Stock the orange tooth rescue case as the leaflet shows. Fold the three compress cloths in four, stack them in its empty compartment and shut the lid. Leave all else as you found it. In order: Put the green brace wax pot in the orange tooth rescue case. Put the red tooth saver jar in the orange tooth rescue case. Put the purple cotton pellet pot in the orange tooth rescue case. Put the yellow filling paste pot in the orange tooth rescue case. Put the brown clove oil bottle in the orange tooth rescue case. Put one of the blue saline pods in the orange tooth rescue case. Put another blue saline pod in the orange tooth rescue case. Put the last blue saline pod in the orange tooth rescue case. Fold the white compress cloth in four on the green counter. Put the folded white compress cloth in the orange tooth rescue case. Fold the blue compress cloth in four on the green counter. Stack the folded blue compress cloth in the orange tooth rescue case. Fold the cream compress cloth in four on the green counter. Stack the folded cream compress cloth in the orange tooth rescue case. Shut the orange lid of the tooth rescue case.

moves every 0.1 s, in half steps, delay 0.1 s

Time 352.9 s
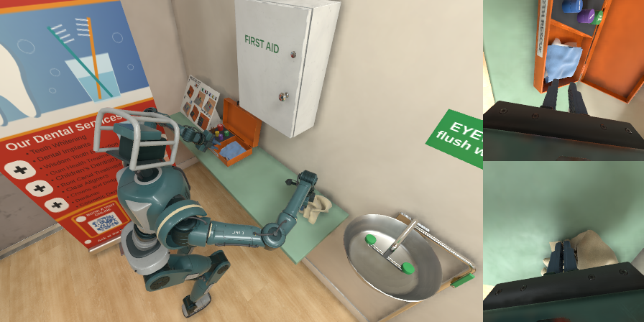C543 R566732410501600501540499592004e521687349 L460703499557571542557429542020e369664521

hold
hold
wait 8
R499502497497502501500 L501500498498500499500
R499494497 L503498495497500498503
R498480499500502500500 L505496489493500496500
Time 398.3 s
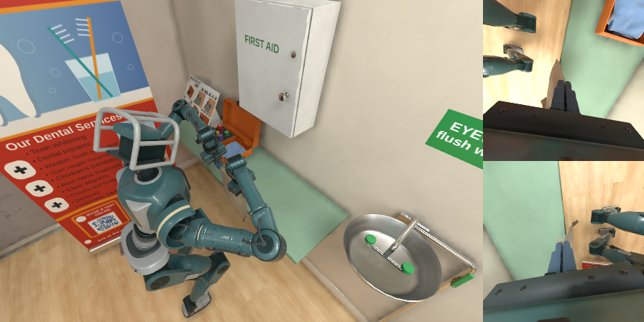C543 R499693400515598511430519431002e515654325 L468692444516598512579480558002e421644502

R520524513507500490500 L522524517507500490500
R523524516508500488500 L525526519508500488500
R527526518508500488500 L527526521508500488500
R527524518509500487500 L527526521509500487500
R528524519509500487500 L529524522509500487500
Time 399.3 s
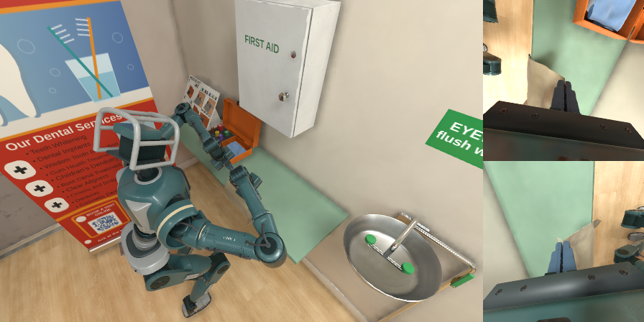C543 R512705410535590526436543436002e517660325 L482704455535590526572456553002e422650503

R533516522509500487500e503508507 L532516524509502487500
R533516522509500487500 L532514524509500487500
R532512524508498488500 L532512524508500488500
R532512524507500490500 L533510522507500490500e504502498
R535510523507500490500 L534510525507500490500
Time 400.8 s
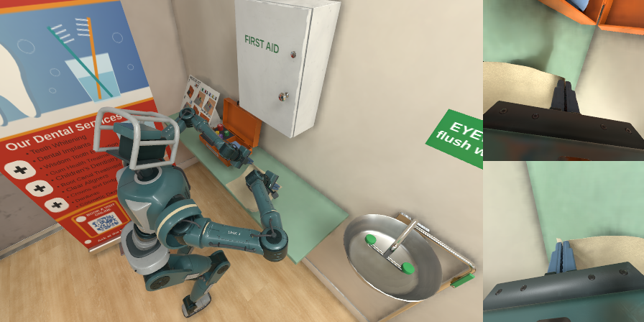C543 R539713430555573540450567446002e521667334 L509712475555573541559431543002e426657503

R535502523e503504517 L534502525502500497500e505500496
R534500525502500497500e504504515 L533502522502500497500
R532500524502500497500e504502519 L532498524502500497500
R532500524 L532498524
R532498524 L532498524
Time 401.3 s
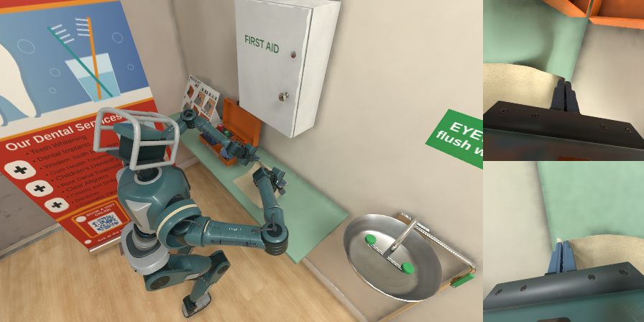C543 R548713437557571541452570447002e522667340 L518712481556571542557429542002e428658501

R530496523 L532496521
R527496518 L527496518
R518498512 L517496514
R512498508 L511498509
hold
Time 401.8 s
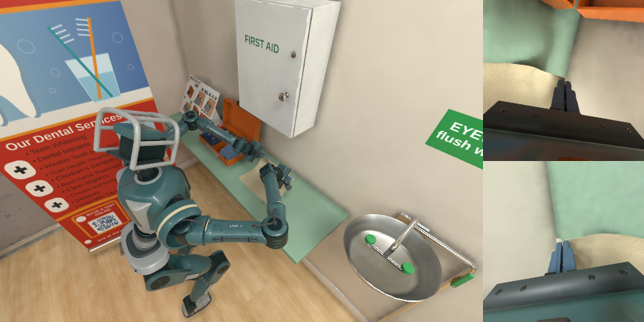C543 R554713441557571541452570447002e522668343 L524712486557571542557429542002e429659500

hold
hold
L500500500
L498498499
R498498499 L497498498
R495494497 L492494494
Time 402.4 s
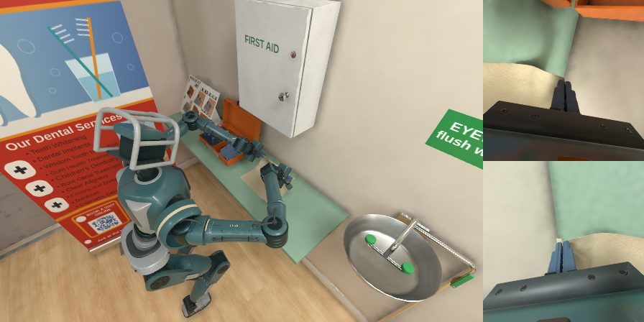C543 R555712442557571541452570447002e522668344 L524711486557571542557429542002e430659500

R493490493 L486492488
R489490491503500499500 L479492484
R486490488 L476492482
R483494489 L473494482
R482498488 L473498482
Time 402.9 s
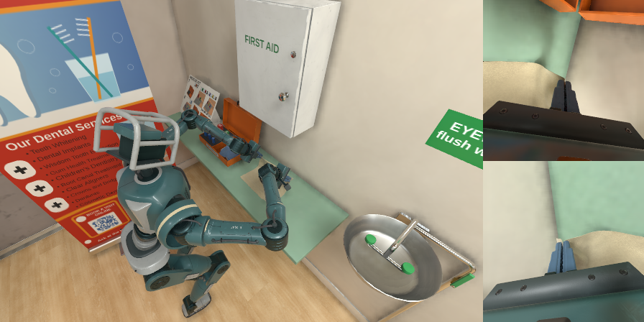C543 R552710439557570542452570448002e522667341 L519709482557571542557429542002e428657501

R483502486e498496489 L475504481500502500500
R481506485e497494486 L475508481
R478510486 L473510482e497494501
R478514486 L473512482
R481512485 L473512482
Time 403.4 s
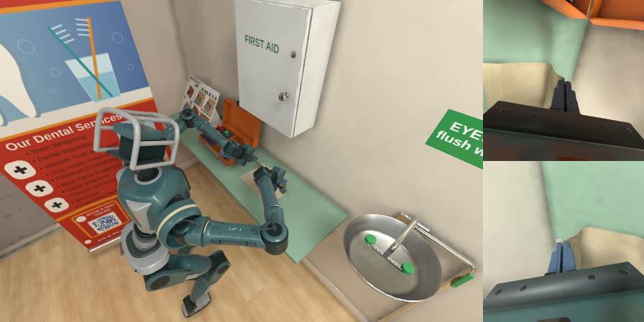C543 R546712435557570542452571448002e521667337 L512711477557571542557429541002e426656502

R481514485 L475514483
R481514485 L475514483
R481516485 L478516483
R483516486 L477520484
R482518488 L477522484
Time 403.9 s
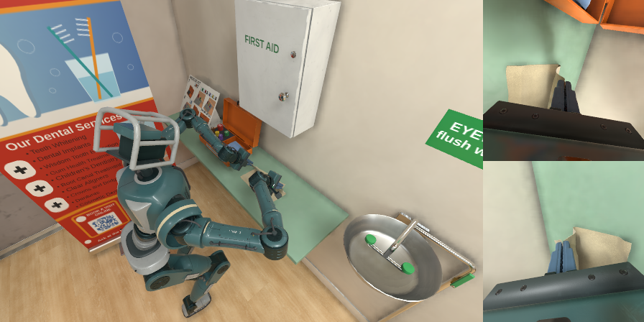C543 R541716431557570543452571448002e521669334 L506715472557571542557429542002e426658503

R484520487 L478524486
R484522487 L480524487
R486522488 L481524485
R486522488 L481524485
R488522489 L482524488
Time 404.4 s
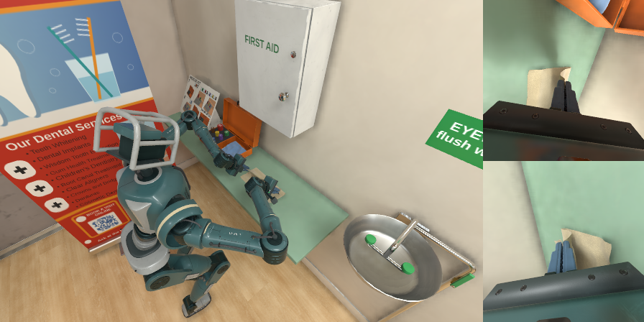C543 R537721428557570542452570448002e520672332 L500722468557571542557429542002e427661503

R487522491 L483526489e505506496
R488522492e501506496 L483526489
R491520492e501500496 L485522490
R494516494e501500498 L488518492
R496512495e500504500 L493514496
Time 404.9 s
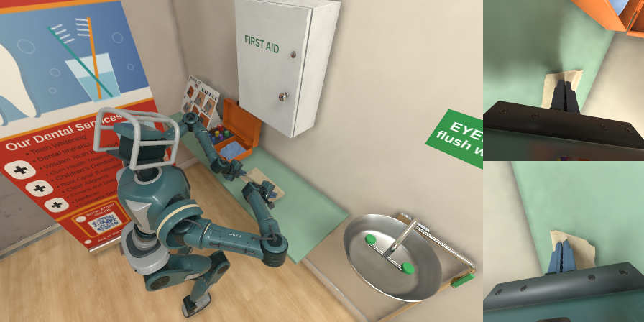C543 R534727426557570543452571448002e520673331 L497728466557571542557429542002e428663502

R499506497e497506501 L497506498
hold
hold
hold
R503498502500500500518 L502498504501500498518
R505496503 L504494505
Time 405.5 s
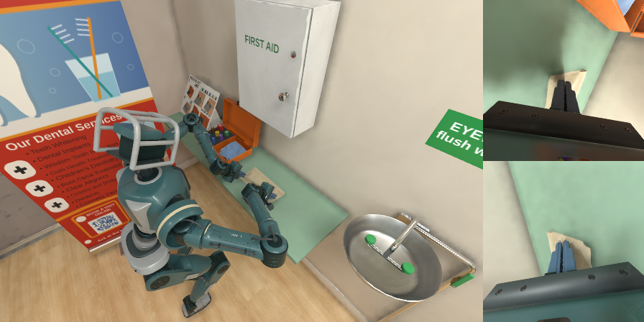C543 R534727426557570542452570448002e520674331 L496729465557571542557429542002e428664502

R502496504
hold
hold
hold
hold
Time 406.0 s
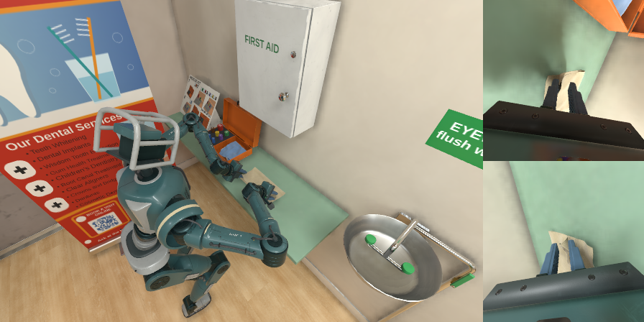C543 R535727427557570542452570448020e520674331 L497728466558570542557429541020e428663502

R500500500
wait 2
R495500497 L495500497
R489498491497498501500 L489500491
R479496484496496499500 L478498483499498502500
R473494479494496498500 L470496477
R470492477494494498500 L470494477499498502500
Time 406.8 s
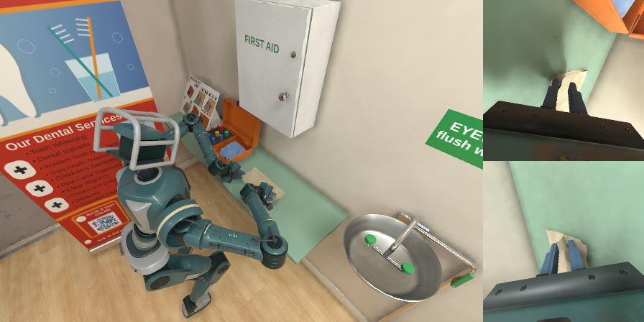C543 R531726424556571542453569445020e520673330 L493728463557571542557429542020e428663502

R473490479493494500500 L475492481497496501500
R479488484491494503500 L483488486489490502500
R486484488488492504500 L490482493483484503500
R489480491488492504500e499474494 L495478497479482503500
R492478490489492505500 L496472495479480503500
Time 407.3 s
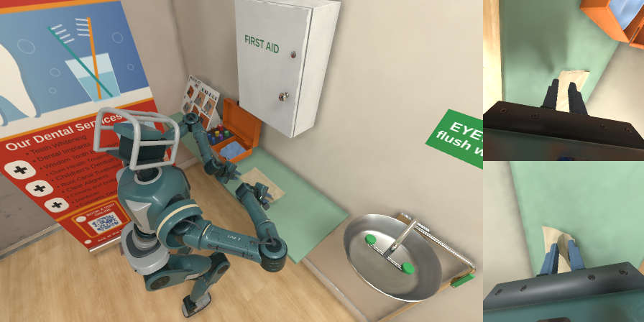C543 R526722419553576539457563436020e519670327 L488723459552576539553436555020e428663503

R494478491489492505500 L496472495479480503500
R497478491489492505500 L498472496479480503500
R497478491489494505500 L498474496479480503500
R495478489489494505500 L499478497479478503503
R493480488491492503500 L501482498481478504500
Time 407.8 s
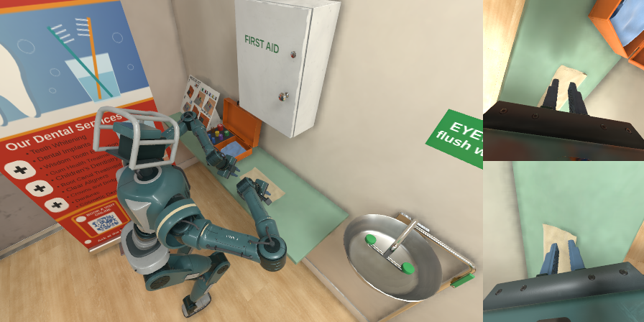C543 R524716417547581535459555427020e518665325 L488717458543584533542450575020e426662504

R493482488491492503500 L504484501482476505505
R494484487492492504500 L506484502485476504500
R497484486493492503500 L509486504485476504503
R498484484493492503500 L513486506483476503500
R498484484491492503500 L514486507483476503500
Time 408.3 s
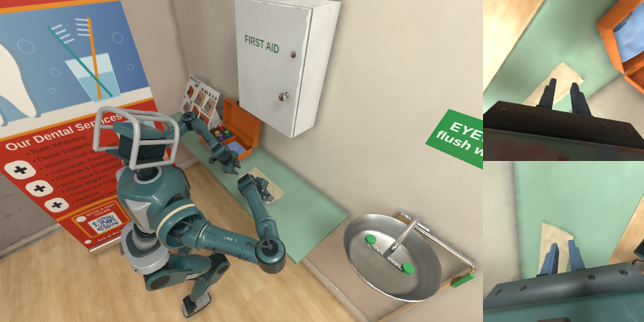C543 R523712413542585532463549421020e517664323 L489713459533590528527462589028e426662504

R498484484491492503500 L514488507485476504500
R498486484492492504500 L516490506485476504504
R499488483492492504500 L517492507483476503500
R499486483492492504500 L518492509483476503503
R499486483492494502500 L516494508485476504500
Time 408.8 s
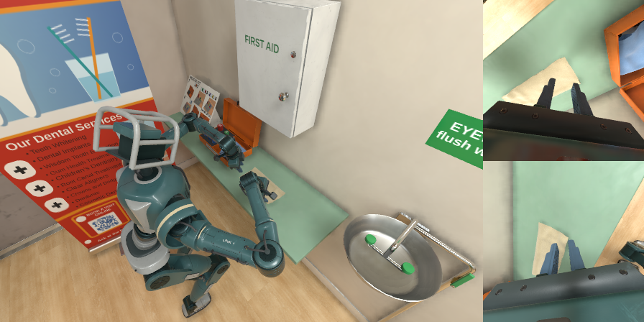C543 R523708409537589528468540414020e515662319 L494710461524595520505479598035e428664503

R499488483492494502500 L517498507485476504500e507500493
R499488483493492503500e492494490 L516500506487476506500
R498488484492490504500 L514500507488474507503
R498488484493490503500 L514500507491472506500
R498490484493490503500 L515502510491472506500
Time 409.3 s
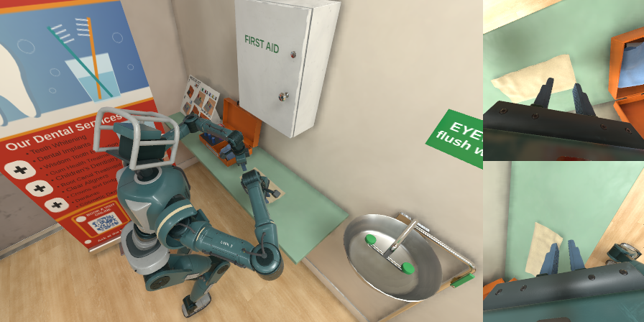C543 R522705404533591524474533409020e513661316 L498709463515598513482490598038e430664500

R501490484493492503500 L516502508490474508500
R501490484493492503500 L516502508490474508503
R501490484493490503500 L516504508491474506500
R499490483493490503500 L516504508491474506500
R499492483493492503500 L518504509491472506500
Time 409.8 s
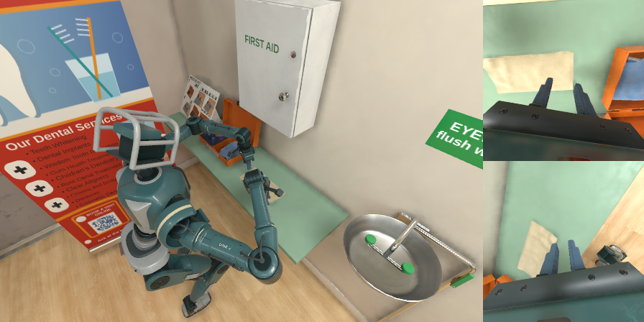C543 R522702400529593522481528406020e512661314 L502710465507599508462496592041e433665498

R501492484493492503500 L518506509491472506500
R503492485495492504500 L516506508491476506500
R502494487495492504500 L514506507494480506503
R499496490496494502500 L511506505495486504500
R502498494 L507504504496492502500
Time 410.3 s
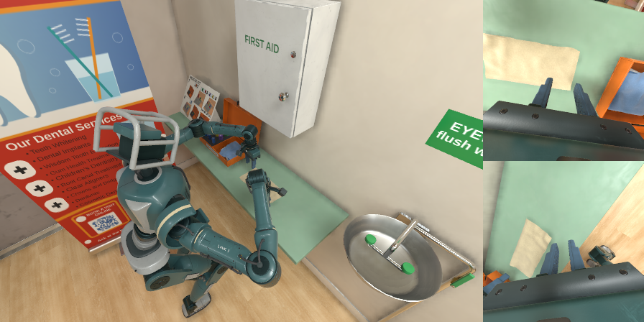C543 R523701396525595519487522403020e511661312 L506711467500600501443499582044e437667494

R501498498
L500500500500498500500
hold
hold
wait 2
L500504500
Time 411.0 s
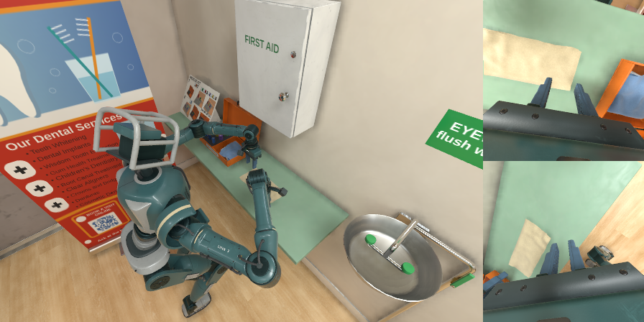C543 R523700396525595518487522403020e510661311 L506712467499600499440500580044e437668494

L500510500
L500522500
L501532498501500498497
L501540498
L501542498e499514502
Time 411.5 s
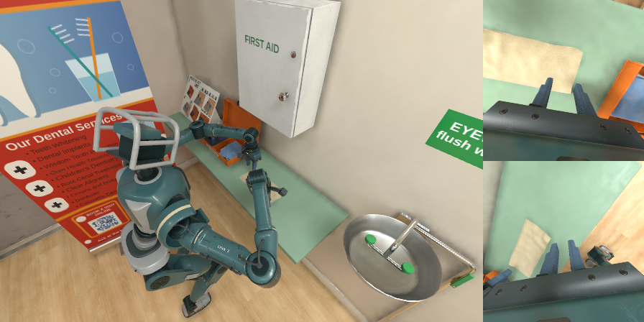C543 R523700396525595519487522403020e511661311 L506718467500600500440500580041e437671494

L500544500500502500500
L500544500
L500540500
L500536500
L501526498
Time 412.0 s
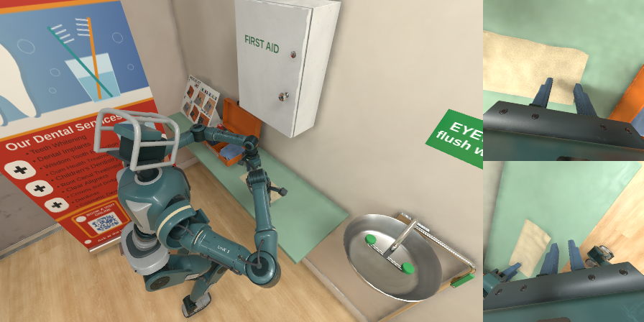C543 R523700396525595519487522403020e511661312 L507729467500600500441500581041e437676494

L500516500
L500506500
hold
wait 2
L500502500
L500506500
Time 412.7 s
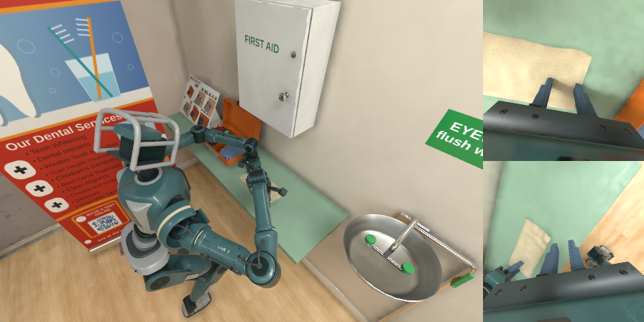C543 R523700396525595518487522403020e511661312 L507731467500600500441500581041e437677494

L500508500
L500506500
L500506500
L500506500
L500508500500500500497
L500508500500500500492
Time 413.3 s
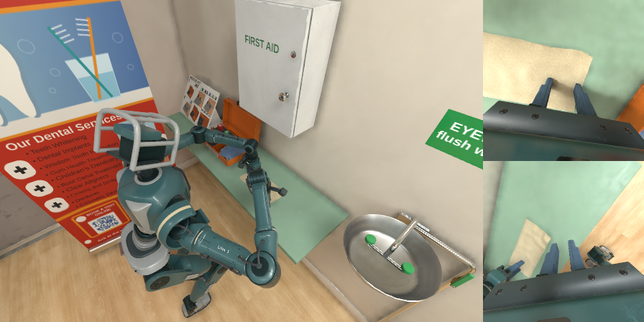C543 R523700396525595519487522403020e511661312 L507733467500600500441500581041e437678494

hold
L501506498
hold
L500506500500500500493
R500500500
hold
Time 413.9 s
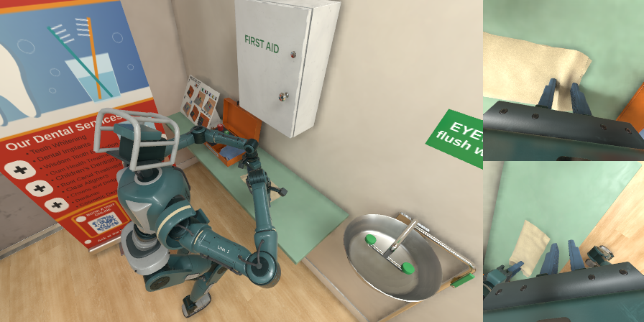C543 R523700396525595519487522403020e511661312 L507733467500600501441499581026e437678494

hold
L498506499498500499493
hold
L500508500
hold
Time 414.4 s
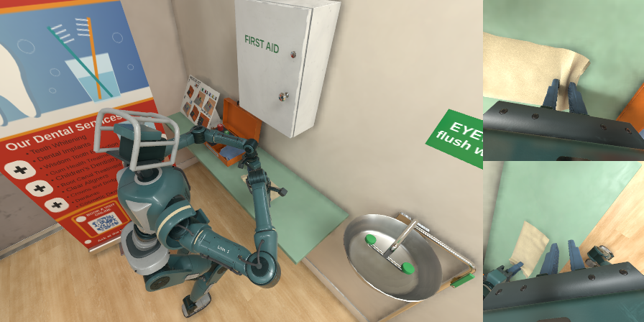C543 R523700396525595519487522403020e511661311 L507733467501600501441500581020e437678494

L500506500499500502494
hold
L501508498
hold
L499506497500500500493
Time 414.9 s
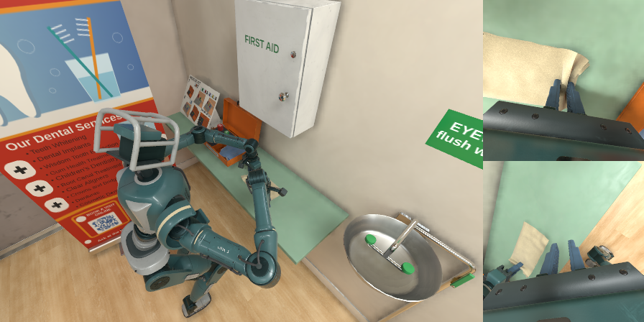C543 R523700396525595519487522403020e510661311 L507733467500600500441500581014e437678494

L498506499500500500493
L500506500500500500495
L500508500500500500495
hold
hold
L500506500
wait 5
L499502497
L501494496498502499500
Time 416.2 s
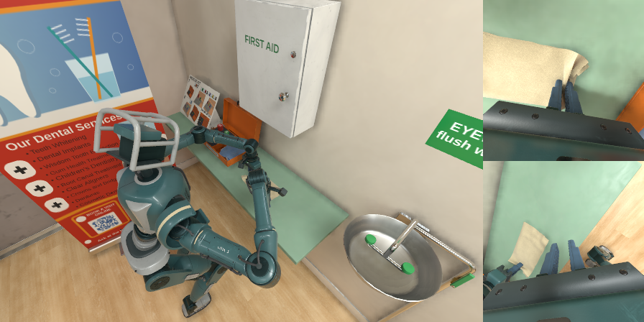C543 R523700396525595519487522403020e511661311 L507733467500600501441499580008e437678494

L500480493
L500464493501504498500
L499452490501504498500
L499448487501506498500
L500448486501506498500
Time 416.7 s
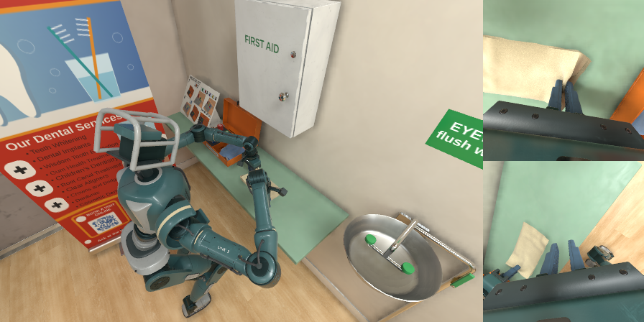C543 R523700396525595519487522403020e511661311 L507725465502600501443500582008e437673494

L500446486502506497500e502466497
L498446484502510497500
L498446484505514496500
L497448483505518496500
L498444482506518494500
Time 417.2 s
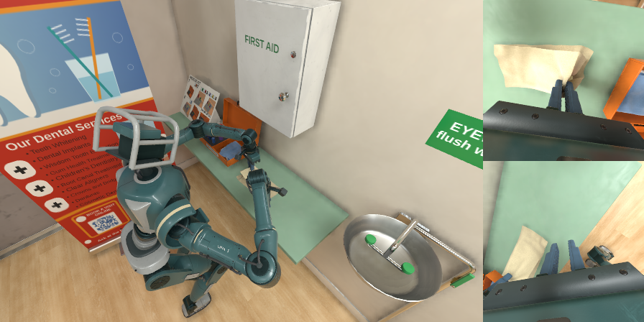C543 R523700396524595518487522403020e511661311 L506710461505600504451499587008e438665493

L497446483506518494500
R500500500 L497448483506518494500
L496448485505518496500
L494450487505518496500
L492450490507520497500e494466494
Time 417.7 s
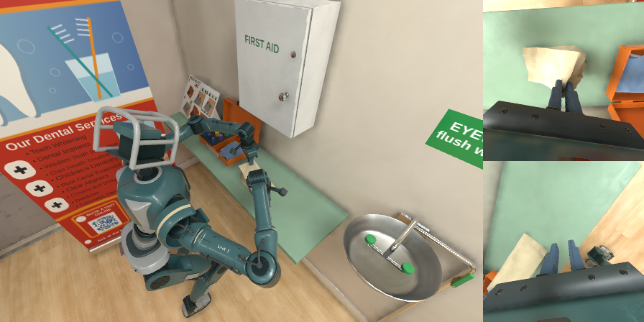C543 R523700396525595519487522403020e510661311 L505696457510599507466497594008e438658491

L492452494507522497500
L488452499507524497500
L485452504508526498500
L482454509508528498500e481464507
L479454513508528498500e472456510
